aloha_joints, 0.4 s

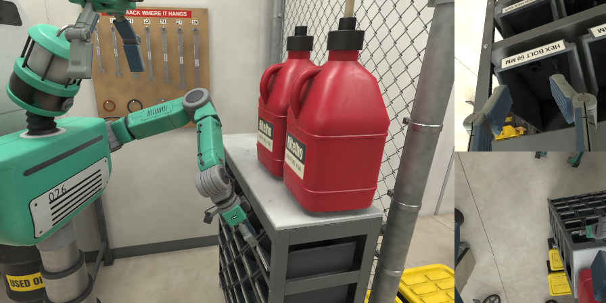R joints 167 14 35 66 -20 -110 26, 411 -240 605, 0 0 -100, 0 100 0, 116. L joints 111 13 58 98 -105 -66 104, 585 86 123, 50 13 -86, -25 97 0, 42. Torso joints 325. Base. Camera 631 -599 633, -16 93 -34, 99 17 0
[1.944, 0.222, 1.019, 1.707, -1.838, -1.151, 1.816, 0.36, 2.919, 0.251, 0.609, 1.160, -0.353, -1.913, 0.450, 1.00, 0.325, 0.000, 0.000, 0.000]

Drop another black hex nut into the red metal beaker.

[1.935, 0.216, 0.980, 1.720, -1.954, -1.128, 1.901, 0.33, 2.918, 0.251, 0.609, 1.159, -0.353, -1.913, 0.450, 1.00, 0.325, 0.000, 0.000, 0.000]
